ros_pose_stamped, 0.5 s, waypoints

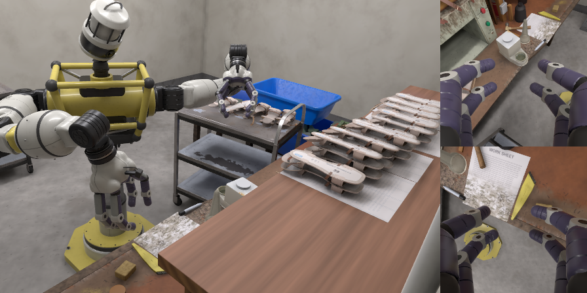R 848 52 192, -2 30 -95, 80 -57 -20, 85, tips 29 -61 234, 29 49 232, -29 49 232, -29 -49 232. L 359 601 336, 72 -22 -66, -38 -92 -10, 90, tips 29 64 235, 29 -52 235, -29 -52 235, -29 52 235. Camera 1826 -15 952, -83 31 -46, 31 95 7
right_pose: {position: {x: 0.8482, y: 0.0522, z: 0.1924}, orientation: {x: -0.883, y: -0.443, z: -0.058, w: 0.142}}
right_gripper: {position: 0.0846}
right_thumb: {thumb_x: 0.0295, thumb_y: -0.0612, thumb_z: 0.2344}
right_index: {index_x: 0.0295, index_y: 0.0490, index_z: 0.2324}
right_middle: {middle_x: -0.0295, middle_y: 0.0490, middle_z: 0.2324}
right_ring: {ring_x: -0.0295, ring_y: -0.0490, ring_z: 0.2324}
left_pose: {position: {x: 0.3588, y: 0.6013, z: 0.3355}, orientation: {x: 0.888, y: -0.197, z: 0.414, w: 0.034}}
left_gripper: {position: 0.0901}
left_thumb: {thumb_x: 0.0295, thumb_y: 0.0636, thumb_z: 0.2350}
left_index: {index_x: 0.0295, index_y: -0.0521, index_z: 0.2348}
left_middle: {middle_x: -0.0295, middle_y: -0.0521, middle_z: 0.2348}
left_ring: {ring_x: -0.0295, ring_y: 0.0520, ring_z: 0.2348}

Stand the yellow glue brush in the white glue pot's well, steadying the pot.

right_pose: {position: {x: 0.8713, y: 0.0920, z: 0.1189}, orientation: {x: -0.950, y: -0.308, z: -0.014, w: 0.043}}
right_gripper: {position: 0.0504}
right_thumb: {thumb_x: 0.0295, thumb_y: -0.0386, thumb_z: 0.2148}
right_index: {index_x: 0.0295, index_y: 0.0362, index_z: 0.2103}
right_middle: {middle_x: -0.0295, middle_y: 0.0362, middle_z: 0.2103}
right_ring: {ring_x: -0.0295, ring_y: -0.0362, ring_z: 0.2103}
left_pose: {position: {x: 0.3589, y: 0.6015, z: 0.3355}, orientation: {x: 0.887, y: -0.198, z: 0.416, w: 0.036}}
left_gripper: {position: 0.0463}
left_thumb: {thumb_x: 0.0295, thumb_y: 0.0389, thumb_z: 0.2350}
left_index: {index_x: 0.0295, index_y: -0.0321, index_z: 0.2348}
left_middle: {middle_x: -0.0295, middle_y: -0.0321, middle_z: 0.2348}
left_ring: {ring_x: -0.0295, ring_y: 0.0321, ring_z: 0.2348}
